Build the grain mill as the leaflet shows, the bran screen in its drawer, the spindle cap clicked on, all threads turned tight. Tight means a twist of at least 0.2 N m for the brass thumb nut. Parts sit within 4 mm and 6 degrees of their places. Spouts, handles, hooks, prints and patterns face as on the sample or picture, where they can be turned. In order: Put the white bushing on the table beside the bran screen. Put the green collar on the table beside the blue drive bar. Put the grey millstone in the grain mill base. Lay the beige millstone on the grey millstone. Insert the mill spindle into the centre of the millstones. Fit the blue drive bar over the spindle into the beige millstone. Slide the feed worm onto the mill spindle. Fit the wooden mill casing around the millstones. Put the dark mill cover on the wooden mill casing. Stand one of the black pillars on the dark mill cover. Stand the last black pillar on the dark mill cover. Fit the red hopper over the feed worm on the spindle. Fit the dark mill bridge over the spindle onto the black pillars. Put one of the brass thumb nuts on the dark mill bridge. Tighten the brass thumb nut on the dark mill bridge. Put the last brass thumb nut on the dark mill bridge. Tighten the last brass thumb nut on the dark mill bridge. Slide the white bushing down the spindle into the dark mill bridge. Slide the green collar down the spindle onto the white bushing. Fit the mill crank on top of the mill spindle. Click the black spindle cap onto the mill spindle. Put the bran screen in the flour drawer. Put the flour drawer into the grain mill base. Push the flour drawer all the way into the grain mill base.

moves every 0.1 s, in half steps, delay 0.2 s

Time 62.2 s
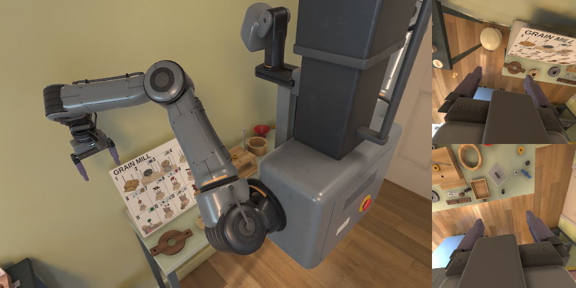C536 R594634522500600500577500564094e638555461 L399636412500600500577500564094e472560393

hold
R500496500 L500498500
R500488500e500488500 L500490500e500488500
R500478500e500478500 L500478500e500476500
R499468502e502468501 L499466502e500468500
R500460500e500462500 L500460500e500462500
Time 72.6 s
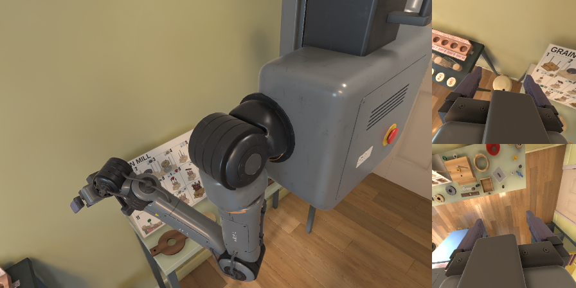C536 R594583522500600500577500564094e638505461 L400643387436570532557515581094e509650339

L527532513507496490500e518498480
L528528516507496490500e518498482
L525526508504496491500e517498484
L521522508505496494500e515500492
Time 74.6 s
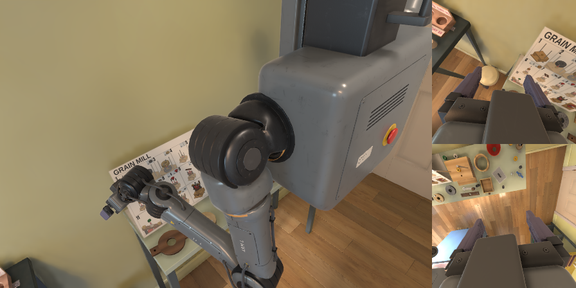C536 R593585523499600500575501566094e639506462 L411655392442574535552501586094e515649330

R486530511503484508500e521530517
R481536511505482509500e522534519
R476538513506480512500e524538518
R473542514506478514500e524542518
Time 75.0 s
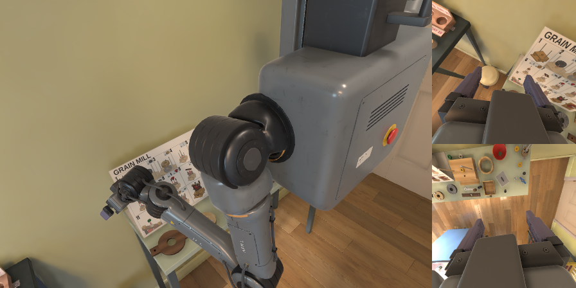C536 R590591525493600502568503574094e642512466 L411655392442574535552501586094e515649330

R469546514508478515500e528550520
R463548513509476518500e529558523
R458550513511474519500e530564521
R451548514514476522500e529568518
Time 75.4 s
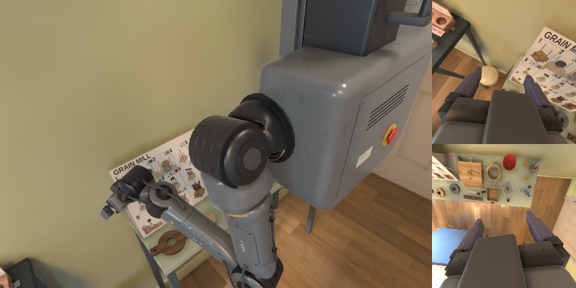C536 R584601528482598505554505584094e648523471 L411655392442574535552500586094e515649330

R446546512516478523500e527574517
R442544510517478524500e528582516
R439542511520478527500e525588512
R435536511522482528500e523590509
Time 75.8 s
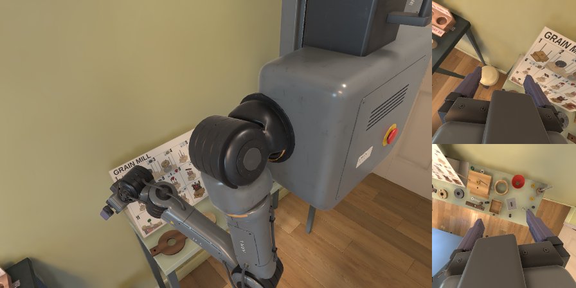C536 R573611531465593511536503593094e654539475 L411656392442574535552501586094e515649330

R434530508522486528500e520596505
R434524508525488527500e514602502
R434520508526492528500e510610498
R438514510526498528500e507610490
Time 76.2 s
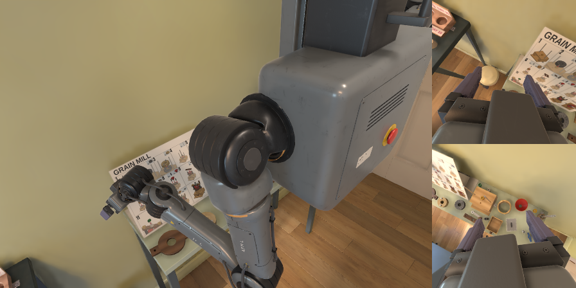C536 R558619533444581519524494597094e658560476 L411656392442574535552501586094e515649330

R442506510526502528500e502614483
R448500511525506527500e495612478
R456498512523510526500e489610472
R464494514522514524500e485608466
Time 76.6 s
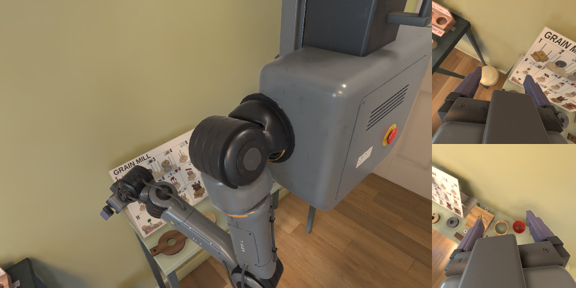C536 R545621535429562533525479594094e658584473 L411655392442574535552501586094e515649330

R475494515521520521500e480604459
R484496515517524519500e475600455
R496498513512526517500e469596450
R505500513509528513500e464592445
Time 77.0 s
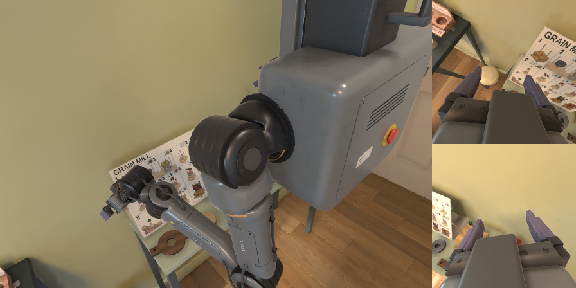C536 R538620538425542551541470586094e654607464 L411655392442574535552501586094e515649330

R512504512506530510500e460586441
R520512510503530508500e456580439
R526518506497530505500e455572436
R530526501493532505500e451564435
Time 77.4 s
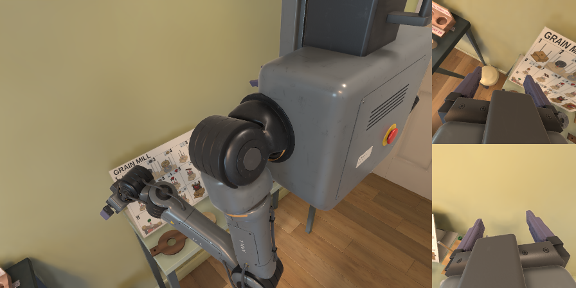C536 R539621541435532568561470573094e645626452 L411655392442574535552501586094e515649330

R533530496489530504500e450558434
R534536490487528500500e447552435
R534538485485526499500e446544436
R532542480482524500500e446538436
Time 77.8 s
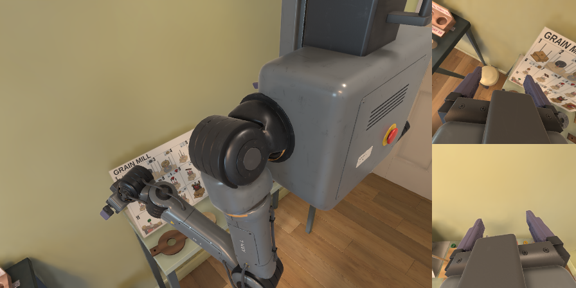C536 R547627541451535580577476559094e634639437 L411656392442574534552501586094e515649330

R530546474479522499500e447530439
R527544471479518499500e447524444
R525544467478516500500e451520445
R521544466478514500500e454516449
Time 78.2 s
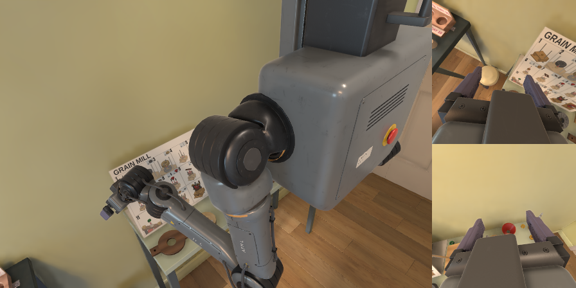C536 R553636536465548581587483547094e622646424 L411655392442574535552501586094e515649330

R517540464478512500500e457510455
R513538464479510499500e460508459
R510536465480508499500e464506463
R507532466482506500500e469502467
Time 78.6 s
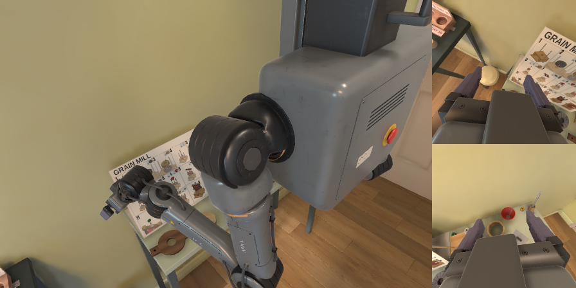C536 R558646528473561575591491541094e612649413 L411655392442574535552501586094e515649330

R507526468484506501500e475500473
R504522473486504502500e478500476
R502518477488502501500e482500482
R502512481491502500500e485500486
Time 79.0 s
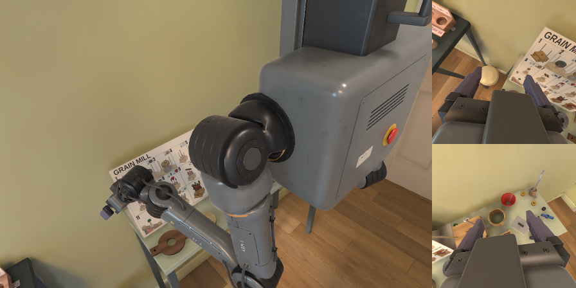C536 R559653520475570567593497537094e605649406 L411655392442574535552501586094e515649330

R502510487493502501500e489500490
R501506494e495500496
R501502498e498500499
Re497500501
